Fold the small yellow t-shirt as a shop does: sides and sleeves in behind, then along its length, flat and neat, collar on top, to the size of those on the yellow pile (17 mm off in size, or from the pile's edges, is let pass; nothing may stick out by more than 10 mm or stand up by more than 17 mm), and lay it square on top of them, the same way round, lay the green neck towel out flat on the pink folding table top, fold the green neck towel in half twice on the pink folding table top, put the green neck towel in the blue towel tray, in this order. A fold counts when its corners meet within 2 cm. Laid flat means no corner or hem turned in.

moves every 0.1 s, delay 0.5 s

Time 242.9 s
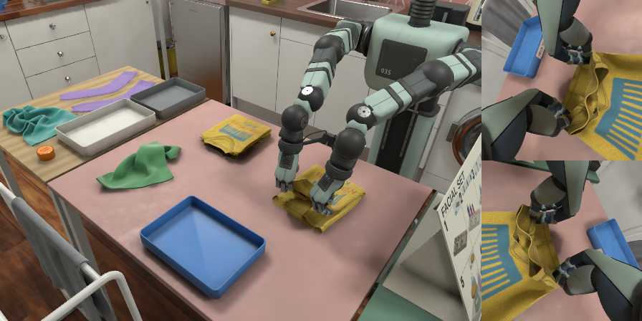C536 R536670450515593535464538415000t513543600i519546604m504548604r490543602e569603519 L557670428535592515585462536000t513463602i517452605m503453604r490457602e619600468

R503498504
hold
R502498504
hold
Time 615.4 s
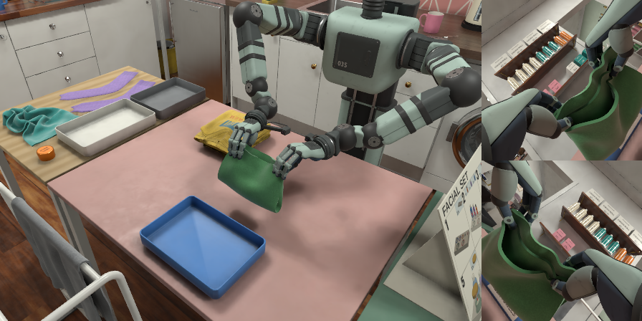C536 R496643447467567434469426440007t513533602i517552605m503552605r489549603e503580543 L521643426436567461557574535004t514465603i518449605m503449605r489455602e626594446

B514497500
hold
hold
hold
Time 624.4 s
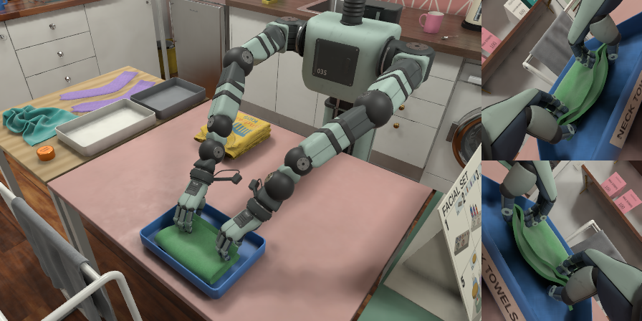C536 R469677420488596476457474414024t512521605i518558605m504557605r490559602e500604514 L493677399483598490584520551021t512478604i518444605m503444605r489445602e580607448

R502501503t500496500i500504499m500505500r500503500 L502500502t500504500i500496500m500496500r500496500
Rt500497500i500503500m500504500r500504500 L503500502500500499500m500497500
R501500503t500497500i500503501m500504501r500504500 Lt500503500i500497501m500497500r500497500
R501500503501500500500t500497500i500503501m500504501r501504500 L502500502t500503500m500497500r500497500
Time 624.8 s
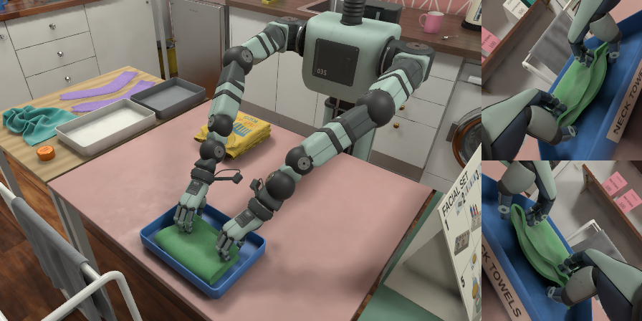C536 R469677420489597477456474414032t513519605i518564605m504563605r489562602e499603514 L495677399484598490584519551031t512481604i517437605m503437605r489440602e581606447

R501500503 L502500503
R501500502501500499500i500501500r500501500 L502499502
Ri500499500m500501500r500499500 Lm501500500
Rt500502500i500501500m500501500 Li501501499m500501500
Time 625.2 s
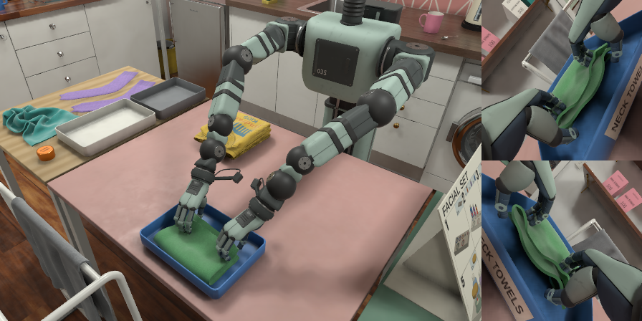C536 R470678421489597478456475413040t512515604i518568605m504568605r489566602e499602514 L495677400484598491584518551039t512484604i517433605m503433605r489436602e581605446

R501500502t501508499i500496500m500498500r500496500 Lm500502500
Rt501514498i500493500m500496500 Li501502499m500502500
Rt501516496i500490499m500495499 Lm500502500
Rt501510498m500495499r500496500 L502500502i500502500m500502500
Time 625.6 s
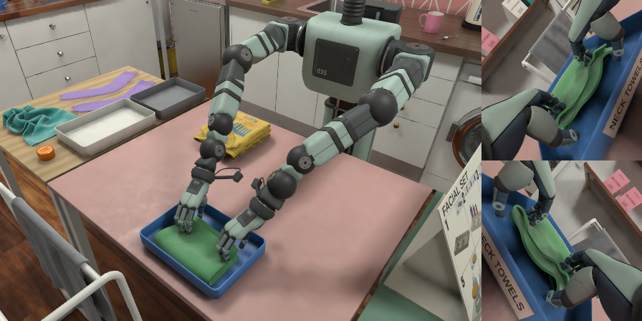C536 R470678421490597479456477413044t512513604i518570605m504570605r490568602e499602514 L496677400484598490584518551043t512486604i517431606m504431605r489434602e582605446

Rt500503500r500495500 Lm500502500
Rt500497501i500498500r500495500
Rt499496502m500499501r500496500
Rt499496501m500499501
Rt499497501 Li499501501m500501500
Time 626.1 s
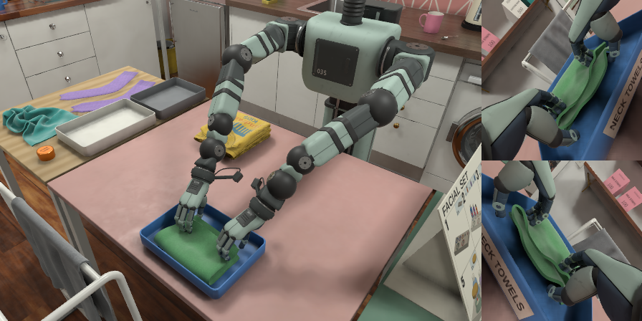C536 R470678421490597479456477413029t513524603i518565605m504566605r490565602e499602514 L495677400484598491584518551041t512487604i518433605m504433605r489434602e582605446

Rr500497500
Rt500498500
Lm500501500
R500501502501500500500t500499500i500500501r500499500 L501499501500500499500t501501500
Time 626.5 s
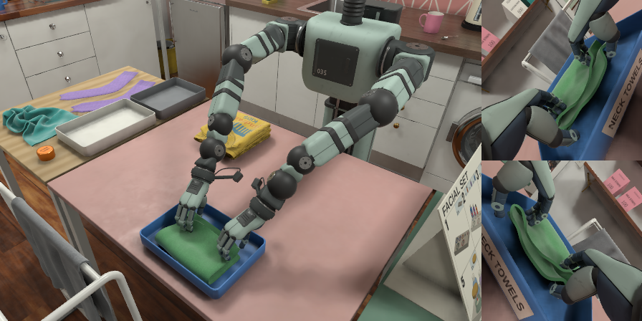C536 R470677421490597479456477413025t513525603i518562605m504563604r490560602e499602514 L496677400484598491584518551040t512487604i518434605m504434605r489434602e582605446

R500501501503500499500t500497501i500501501m500501501r500502500 L501499501501500497500i500499500
R500500501505500497500t500495500m500501500r500504500 L501499501503500496500r500499500
R501500502506500497500t500491501i500505500m500505501r500508500 L501500501503500496500
R501500502507500497500t500496500i500501500m500501500r500504500 L501499501503500496500t500501500i500499499m499500500
R500499501506500497500t500495500i500504499m500504500r500507500 L501498501502500496500
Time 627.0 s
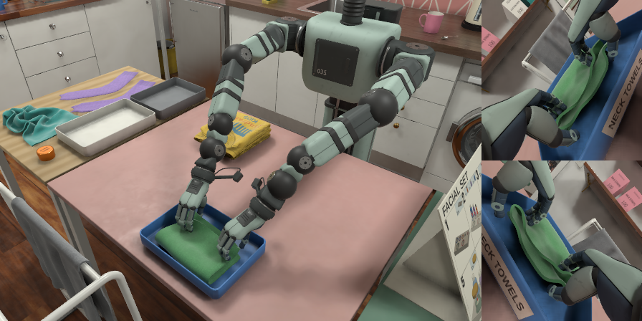C536 R470677421490597479456477413028t513522604i518562605m504562605r490559602e499602514 L496677400484598491584518551040t512487604i517435606m504434605r489434602e582605446

R501497501504500497500t500498500i500502500m500501500r500504499 L501498501502500497500i500498499m500499500r500499500
R501496502503500499500t500496500i500505500m500504500r499506499 L501496502
R502494503t500498500 L502493502i501498500
R502491503500500500500t500498500i500505500m500503500r499504500 L503491502499500501500m500499500
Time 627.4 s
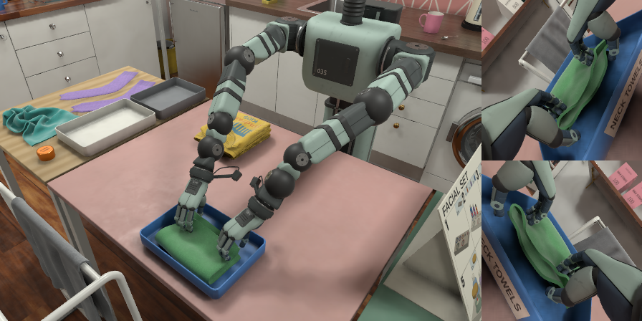C536 R470677421492599485456483412034t513517604i518563606m504564605r490562602e501603513 L496677400489599494585513552041t513487604i517434606m504434605r489433602e579605448

R501488503499500500500m500502500r500500501 L503489502498500502500i500500501
R501487502t500499500i500501500m500501500 L502487501498500502500
R501487502498500501500i500498500m500499500r501498500 L502487501499500502500i500501500
R501489502498500501500 L501488502498500503500i500501500
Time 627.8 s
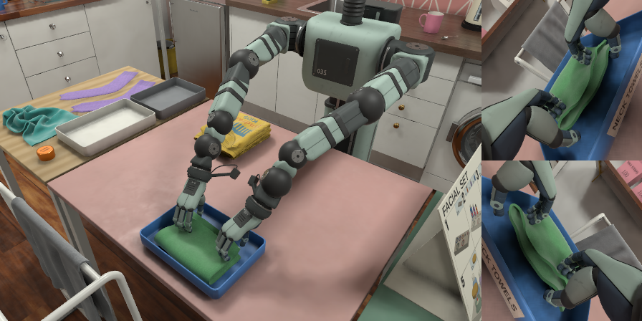C536 R470676421496600492455491411041t512513604i518566605m503566605r490568602e504604511 L496676400493600497585507552042t513488604i517433605m503433605r489433602e576606451

R500488502497500501500t500501500i500498500m500498500r500498500 L501489502498500503500t500499500i500502500m500501500r500501500
R501489502496500502500t500504500m500499500r500496500e493496505 L501489502498500504500i500501500
R501489502496500502500t501500500r500498500 L501489501498500504500t500498500i500502500m500502500r500502500
R501490502496500502500t500502500i500498500r500498500 L501489501497500504500t500495500i500502500
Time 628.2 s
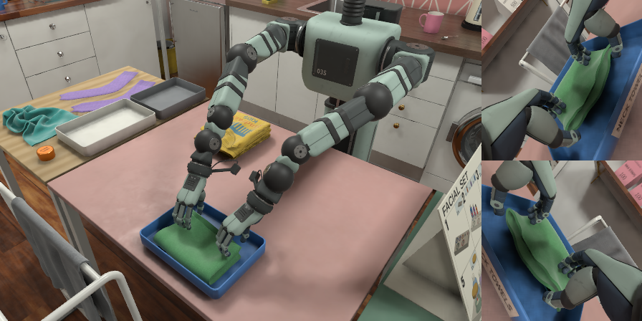C536 R470672422496600491455490411046t512511604i518570605m503569605r489570602e503600512 L496672400491599495585510552043t513488604i518432605m503433605r489432602e579601448

R501490501496500502500t501507499i500495500m500497500r500496500 L500490501497500504500t499500500i500501500r500500501
R501491501496500502500t500501500i500498500m500498500r500499500 L501492501498500504500t500498500i500502500m500501500r500501500
R501493501497500502500t500499500r500501500 L501493501499500503500t500501500i500501500m500501500
R500496501498500501500r500502500 L501495501
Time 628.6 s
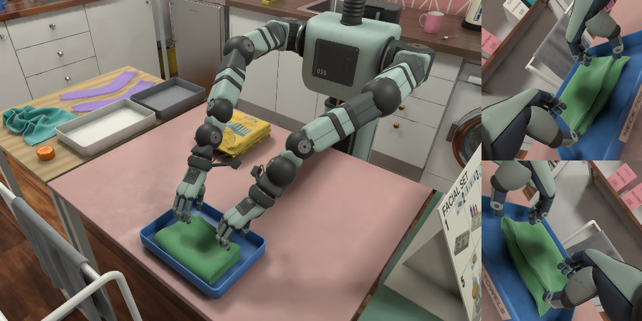C536 R470667422493599486456484412043t512513604i518568605m503568605r490567602e499594515 L496667400486599492584516551041t513488604i518434605m503433605r489433602e584597445

hold
hold
hold
R497499504
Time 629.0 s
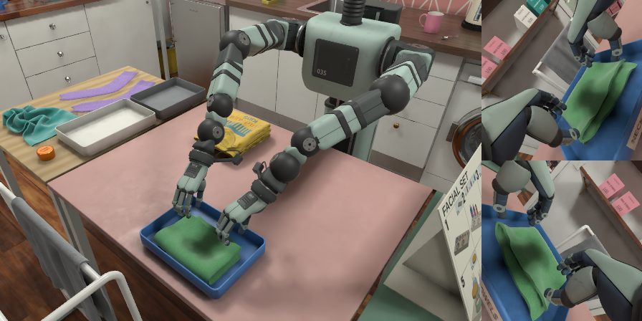C536 R470663421490598480456478413037t513516604i518565605m504566605r490564602e497591517 L496663400480597488583523551038t513486605i518436605m503435605r489434602e587595443

R492499508500499500500
R488500510500498500500
R486500511
R486500512500498500500
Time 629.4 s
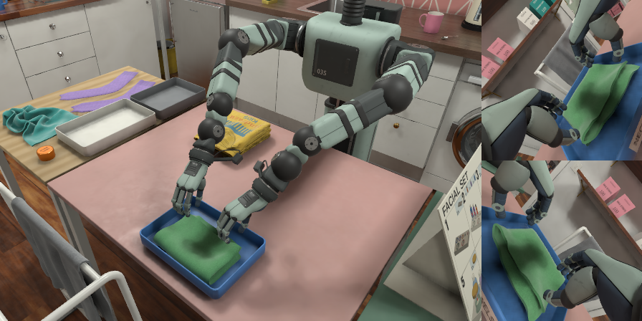C536 R470663421489597479456477413040t513513604i518566605m504566605r490566602e497591517 L495662400480597488583524551038t513486605i518436605m503435605r489435602e587595443

R485500512499498500500
R484501513499498500500
R483501514500498500500
R482500514500498500500
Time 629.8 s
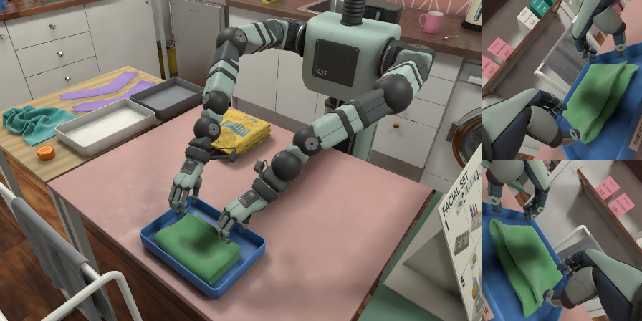C536 R466663423490597479458477412040t513513604i518566605m504566605r490566602e495591519 L495663400480597488583523551038t513486605i518436605m503435605r489435602e587595443

R483499514500498500500
R482500514500498500500
R483500514499498500500
R484501513499498500500 L501499501
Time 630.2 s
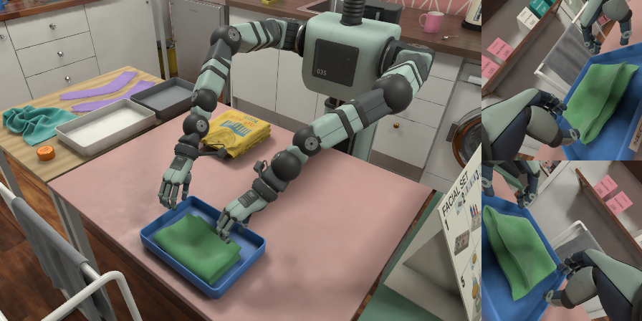C536 R459663428490597478460476411040t513513604i518566605m504566605r490566602e490591523 L495663400480597488583523551038t513486605i518436605m503435605r489435602e587595443

R484500513500498500500
R485500512500498500500
R487499511500498500500
R489499510
